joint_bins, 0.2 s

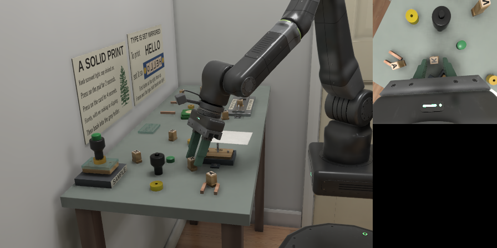R joints -48 33 88 -6 37 15, 496 360 31, 30 22 -93, 60 -80 0, 40. Torso joints 295. Base. Camera 289 1219 441, 24 -91 -33, -97 -23 -6

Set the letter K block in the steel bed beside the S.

128 128 128 128 128 128 38 128 128 128 128
